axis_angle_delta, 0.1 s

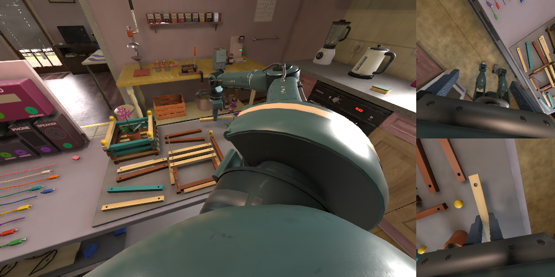R 374 -640 72, 1 0 -100, 66 -75 0, 15. L 384 160 405, 0 0 -100, 0 -100 0, 110. Base. Head -59 43. Camera 72 -71 513, 38 -63 -68, -86 -52 0

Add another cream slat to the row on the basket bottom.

right position: 2.6 2.3 3.6; rotation: -0.35 0.55 0.76 0.6; gripper: 0.0
left position: 0.0 0.0 0.0
base: 0.0 0.0 0.0
